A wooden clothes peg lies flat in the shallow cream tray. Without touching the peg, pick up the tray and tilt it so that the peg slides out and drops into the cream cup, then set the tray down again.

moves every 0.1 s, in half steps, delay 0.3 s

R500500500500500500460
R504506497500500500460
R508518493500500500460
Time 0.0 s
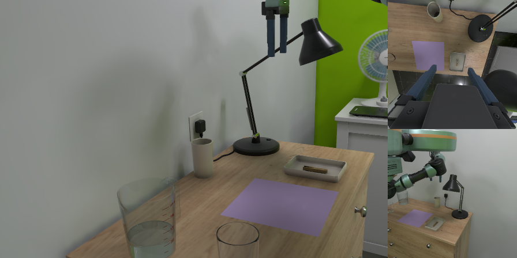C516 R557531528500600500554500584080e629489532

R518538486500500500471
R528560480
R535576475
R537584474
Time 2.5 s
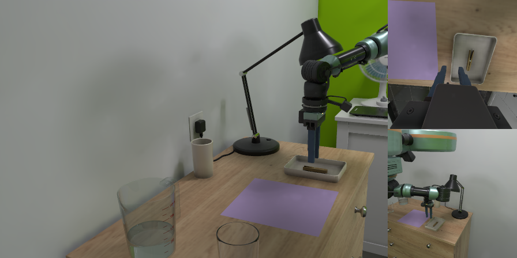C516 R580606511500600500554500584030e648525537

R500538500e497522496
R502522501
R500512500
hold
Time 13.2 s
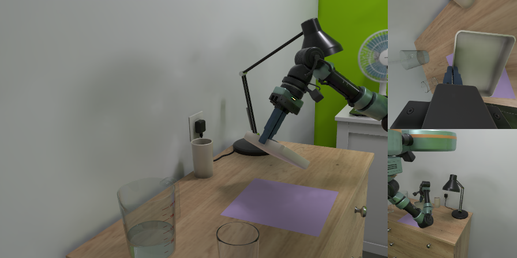C516 R542585491450582473571557541002e637575509

R566542528518478477500e536442553
R564540533519476478500e533442547
R562538537519478478500
R557536543521478479500
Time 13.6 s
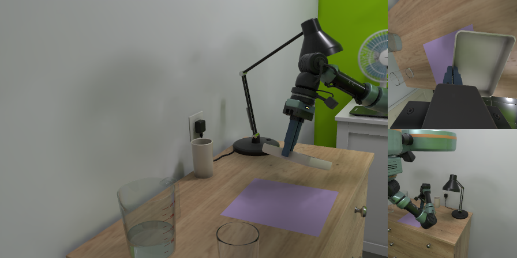C516 R558596494470593477571538559002e644569516

R552536548522478482500e516450532
R546542547521480484500e515452529
R540548542518482486500e512476512
R522548524511488492500e507498499
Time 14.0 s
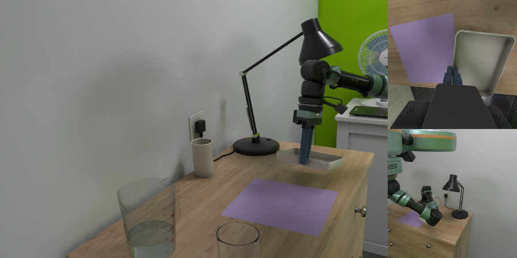C516 R571605502489599488564517575002e651559523

R508544511e501508494
R501530503503500499500
R500514500
R498504499
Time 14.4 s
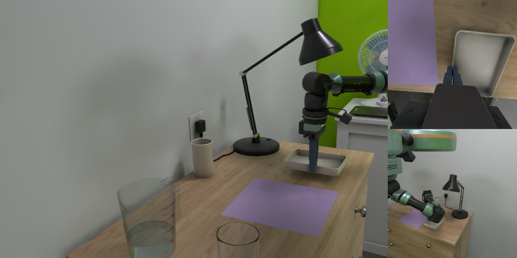C516 R579615510499600500554501584002e654553527

R499502497500500500528
hold
hold
hold
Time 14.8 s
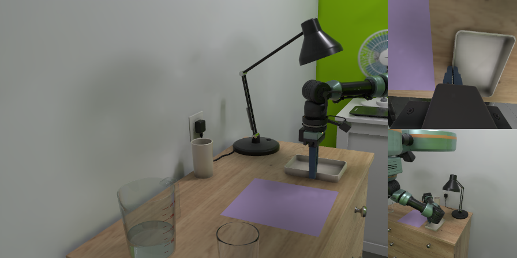C516 R580619511499600501554500584002e654554526

hold
hold
R499484502498500499540
R501466503498500499540
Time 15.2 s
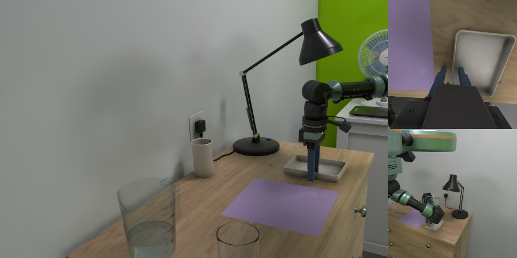C516 R580619511500600501554499584030e654554526

R501438503500500500540e497482510
R502416501500500500533e494460522
R500414500e491440531
R500422500e490432531
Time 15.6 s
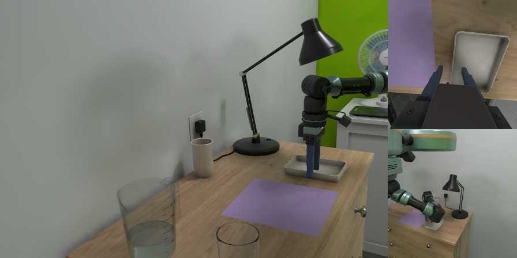C516 R580611511500600500554500584061e653552527

R500442500e492446521
R500466500e497464512
R499486497e497484505
Re499496502
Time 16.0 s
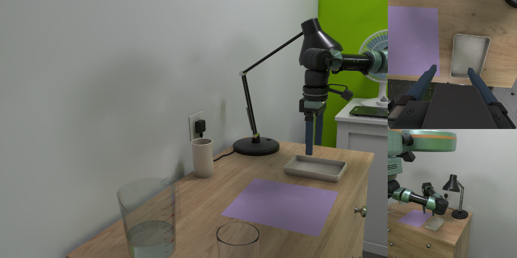C516 R580596511500600500554500584080e652541532

R500500500
hold
hold
hold
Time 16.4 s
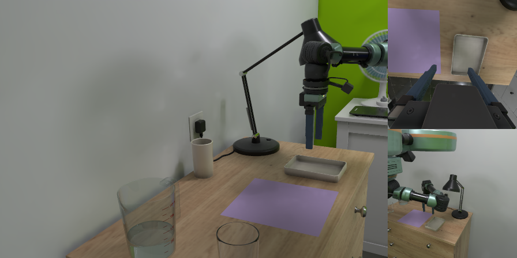C516 R580593511500600500554500584080e651537534

hold
hold
hold
hold
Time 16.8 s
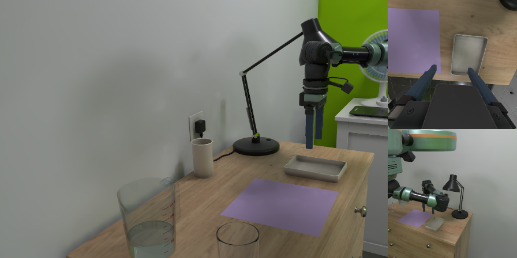C516 R580593511500600500554500584080e651536534

hold
hold
hold
hold
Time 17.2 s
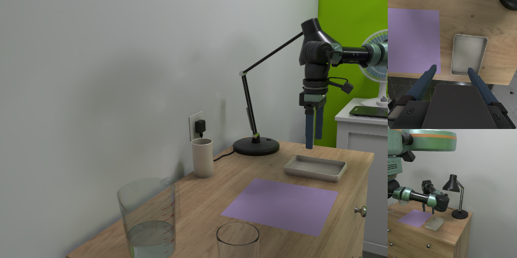C516 R580593511500600500554500584080e651537534

done
